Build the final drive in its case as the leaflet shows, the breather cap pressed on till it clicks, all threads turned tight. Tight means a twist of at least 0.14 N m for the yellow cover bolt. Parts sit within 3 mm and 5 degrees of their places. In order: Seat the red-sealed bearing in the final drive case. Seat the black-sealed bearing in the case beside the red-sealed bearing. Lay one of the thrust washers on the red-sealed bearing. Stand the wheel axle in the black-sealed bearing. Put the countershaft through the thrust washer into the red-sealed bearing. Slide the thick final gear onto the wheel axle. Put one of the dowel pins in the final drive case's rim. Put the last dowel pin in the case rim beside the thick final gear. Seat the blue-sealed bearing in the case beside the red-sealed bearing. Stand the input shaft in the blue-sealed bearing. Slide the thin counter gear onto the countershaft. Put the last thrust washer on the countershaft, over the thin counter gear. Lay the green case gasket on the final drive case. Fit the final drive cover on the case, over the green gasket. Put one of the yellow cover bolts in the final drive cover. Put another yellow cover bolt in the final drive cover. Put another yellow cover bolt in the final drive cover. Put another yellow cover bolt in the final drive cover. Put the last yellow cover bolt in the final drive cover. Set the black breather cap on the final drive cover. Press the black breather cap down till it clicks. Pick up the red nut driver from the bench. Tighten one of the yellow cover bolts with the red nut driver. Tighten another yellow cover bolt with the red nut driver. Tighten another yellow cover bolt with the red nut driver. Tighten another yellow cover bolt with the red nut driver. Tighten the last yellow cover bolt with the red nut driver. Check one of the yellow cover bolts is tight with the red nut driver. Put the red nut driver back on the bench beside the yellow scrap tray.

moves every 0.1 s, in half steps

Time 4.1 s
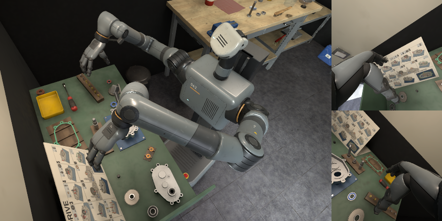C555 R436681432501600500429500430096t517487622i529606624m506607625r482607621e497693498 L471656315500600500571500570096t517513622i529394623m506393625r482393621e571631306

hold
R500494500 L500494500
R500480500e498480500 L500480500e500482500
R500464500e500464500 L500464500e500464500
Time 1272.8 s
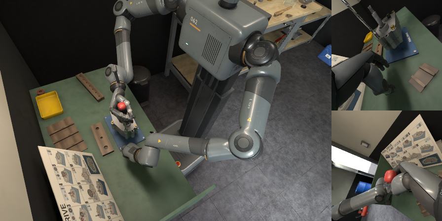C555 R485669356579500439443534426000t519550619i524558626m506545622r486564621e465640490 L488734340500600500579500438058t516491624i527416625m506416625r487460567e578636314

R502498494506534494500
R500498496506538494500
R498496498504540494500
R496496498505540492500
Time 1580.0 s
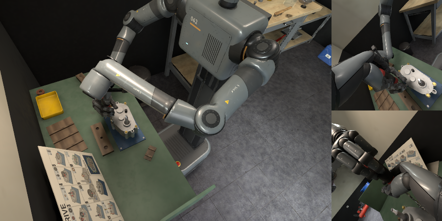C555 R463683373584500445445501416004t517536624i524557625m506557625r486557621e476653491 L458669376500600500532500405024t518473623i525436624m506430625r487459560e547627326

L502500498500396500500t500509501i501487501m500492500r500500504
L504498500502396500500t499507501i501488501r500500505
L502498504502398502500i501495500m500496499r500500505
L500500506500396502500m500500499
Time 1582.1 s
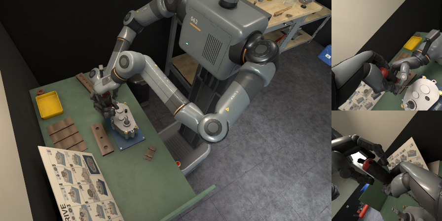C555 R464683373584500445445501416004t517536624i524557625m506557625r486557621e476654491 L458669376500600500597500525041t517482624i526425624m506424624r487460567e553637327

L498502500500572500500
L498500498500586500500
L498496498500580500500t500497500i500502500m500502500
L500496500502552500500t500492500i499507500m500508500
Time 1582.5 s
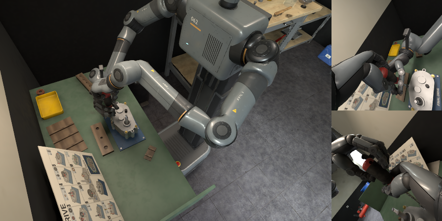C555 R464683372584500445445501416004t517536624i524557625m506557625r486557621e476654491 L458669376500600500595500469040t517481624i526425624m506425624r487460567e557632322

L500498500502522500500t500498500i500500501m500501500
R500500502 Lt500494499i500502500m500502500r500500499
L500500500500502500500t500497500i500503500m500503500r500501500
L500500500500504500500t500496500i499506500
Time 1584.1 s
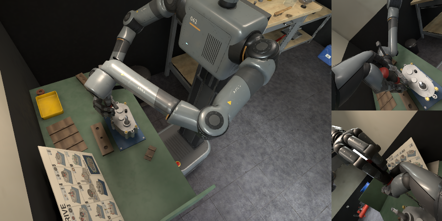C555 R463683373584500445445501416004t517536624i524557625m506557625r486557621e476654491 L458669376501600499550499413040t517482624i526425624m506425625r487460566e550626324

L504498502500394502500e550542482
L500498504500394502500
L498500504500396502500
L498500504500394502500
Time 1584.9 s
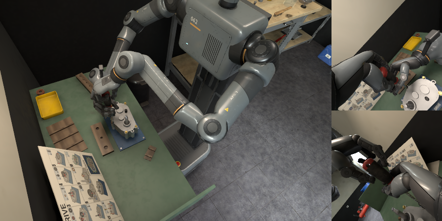C555 R464683373584500445445500416004t517536624i524557625m506557625r486557621e476654491 L458669377500600501597500525032t517478624i526429625m506429625r487460566e553639328

L500500498500502500500t500498500i500503500m500503500r500500501
L500500498500504500500t500496500i500504500m500505500
L500500500500508500500r500500501
L502500502500540500500t500501500m500502500
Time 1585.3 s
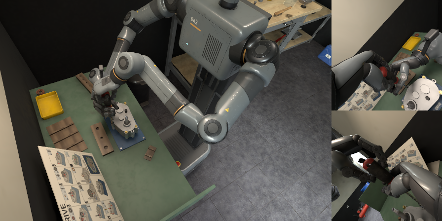C555 R464683373584500445445501416004t517536624i524557625m506557625r486557621e476654491 L458669376500600501598500522028t517476624i526431625m506432625r487460567e554638327

L502500500500580500500t500495499i500503499m500502499r500500499
L502500496500600500500t500490498i500505499m500504499r500500497
L500500496500606500500t501486497i499506499m500505498
L498498498502604500500r500500497
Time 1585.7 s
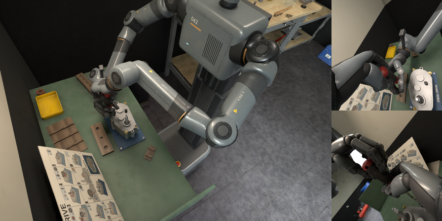C555 R464683372584501445445500416004t517536624i524557625m506557625r486557621e476654491 L458669376500600499589499455022t517472623i525433624m506434624r487460565e557632321

L500502500502602500500t501491498i500505499r500500498
L498502500502604500500t500498500i500502500m500501500r500500499
L498502500500604500500t500502500i500499500m500499500r500500502
L500502502502576498500t499503500i500498500m500497500
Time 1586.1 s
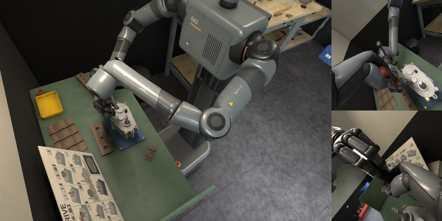C555 R464683373584500445445500416004t517536624i524557625m506557625r486557621e476654491 L458669376499600500533500406023t518472623i525433624m506433624r487460564e547626326

L502502502502534498500t499504500i500497500m500496500
L502500500500476500500t500504500i500496500m500495500
L502500498498422500500t500505500i500495500m500495500
L504500498500398500500t500506500i500495500m500495500r500500501e561520458
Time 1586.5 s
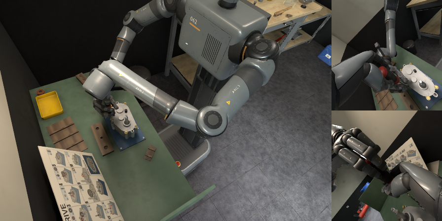C555 R463683373584500445445501416004t517536624i524557625m506557625r486557621e476654491 L458669376501600500544499410032t517477623i526428624m506428624r487460565e549626324

L504498500500394500500e554542480
L502500504500394500500
L498500506500392502500i500499500
L498500504500390502500
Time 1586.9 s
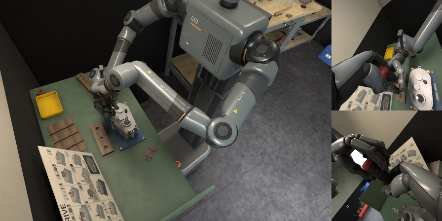C555 R464683373584500445445501416004t517536624i524557625m506557625r486557621e476654491 L458669376501600500595499469040t517481623i526425624m506425624r487460566e557634323

L498498502500390502500t500500501
L500498502500420502500t500494501i499506500m500505500
L500498502498464502500t500490500i499510500m500510500
L500500500498492500500t500496500i500502500m500501500
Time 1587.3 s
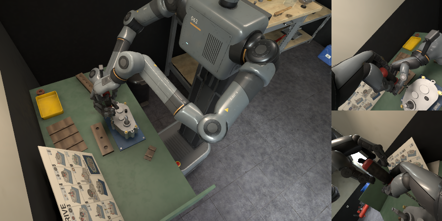C555 R464683373584500445445500416004t517536624i524557625m506557625r486557621e476654491 L458669377500600501597499525031t517477624i526430625m506429624r487460566e553640329

L500500498t500499500i500501500m500501500
Li500503500m500504500
Lt500497500i500504500m500503500
Lt500499500i500501500m500500501
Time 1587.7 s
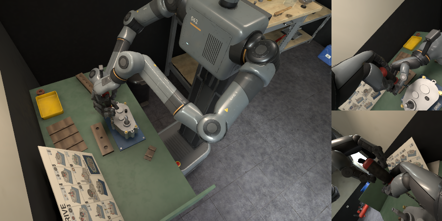C555 R464683373584500445445501416004t517536624i524557625m506557625r486557621e476654491 L458669376500600501597499525028t517476624i525432625m506432624r487460566e553640329

L500500500500530500500i500501500m500502500
L500500500500576500500t500496499i500503499
L502498498500604500500t501491498i500506499m500505498r500500497
L502498496502610502500t501486497i499507499m500506498
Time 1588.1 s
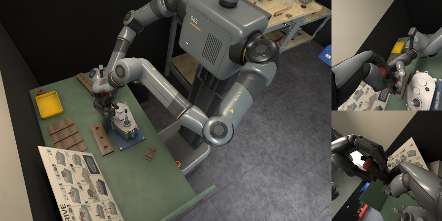C555 R464683373584500445445500416004t517536624i524557625m506557625r486557621e476654491 L458669377501600500598499478022t517473623i525434624m506434624r487460566e557636324

L500498496502608500500i500506499r500500497
L498498498502606500500t500490498r500500497
L498498502502606500500t500495499i500503499m500503499r500500499
L498498502502606500500t500500499i500500499m500500499r500500501
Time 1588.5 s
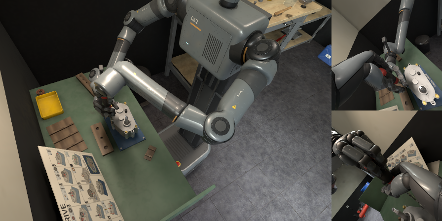C555 R464683373584500445445501416004t517536624i524558625m506557625r486557621e476654491 L458669376500600500552499415021t517472623i525435625m506434624r487460562e551627324

L500498502502580500500t500500499i500499500m500499500r500500502
L500498502502538500500t500501500i500499500m500499500
L502498500500482500500t500501500i500498500m500498500
L502500498500428500500t500502500i500497500m500497500
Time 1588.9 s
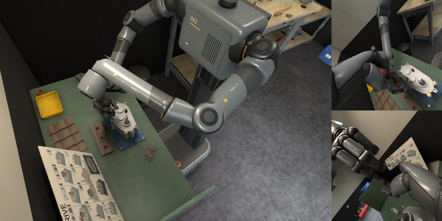C555 R463683373584500445445501416004t517536624i524557625m506557625r486557621e476654491 L458669376500600500526500404026t517475623i525433624m506432624r487460564e546626327

L504500498500400500500t500507500i501492500m500492500r500500501
L504500500500394500500r500500502e554542478
L502500504502394500500m500496500r500500502e538556499
L498500506500392500500r500500502
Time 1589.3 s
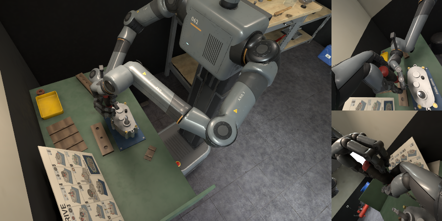C555 R464683372584501445445501416004t517536624i524557625m506557625r486557621e476654491 L459669376501600500586499449040t517481623i526425625m506424624r487460565e557634322

L498500504500392502500
L498500502500390502500
L500500502498414502500
L500500502498458502500
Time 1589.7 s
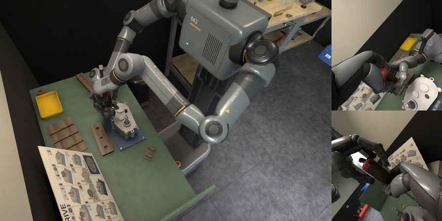C555 R464683373584500445445500416004t517536624i524557625m506557625r486557621e476654491 L458669376500600501598500522040t517482623i526425625m506424624r487460567e554641329

L500500500
hold
hold
hold
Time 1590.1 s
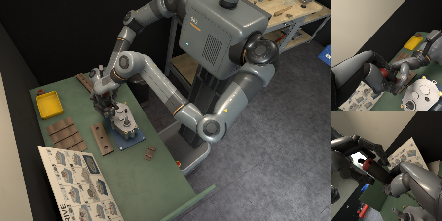C555 R464683373584500445445501416004t517536624i524557625m506557625r486557621e476654491 L458669376500600501597500526040t517482623i526425625m506424624r487460567e554641330

L502500500500546498500t500501500i500499500m500499500
L504500500500594498500
L504498496500610500500
L502498494502604502500t500497500i500503500m500503500
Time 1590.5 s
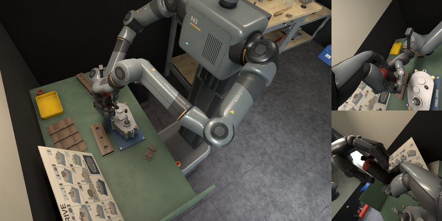C555 R464683373584500445445500416004t517536624i524557625m506557625r486557621e476654491 L459669377501600500596499472042t517482623i526424625m506424624r487460567e557636323

L500496496502566502500t500491500i499508500m500509500
L498498502502526502500t500499500i500501500m500501500
L500498502502508500500t500495500i500502500m500502500r500500499
Lt500498500i500503500m500503500r500500501
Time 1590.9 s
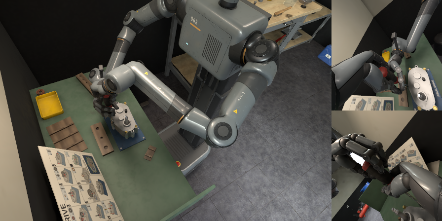C555 R464683373584500445445501416004t517536624i524557625m506557625r486557621e476654491 L459669376500600500583500444034t517478623i526428625m506427625r487460566e557633322

L502500498500502500500r500500501
L500502498500510500500t500497500i500505500m500505500r500500501
L500502500500546500500t500496500i500504500m500501500
L500500500500582500500t500499500i500499500
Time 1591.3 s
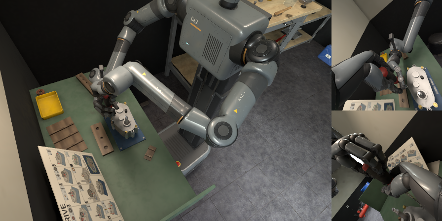C555 R464683373584501445445500416004t517536624i524557625m506557625r486557621e476654491 L459669376500600500573500432026t517475623i525433625m506432625r487460567e556631322

L498498500500598500500t500501500i500499500
L498498502500596500500t500502500i500497500m500498500
L500498502502562500500t500504500i500497500m500496500
L500498502500516500500t500505500i501494500m500494500
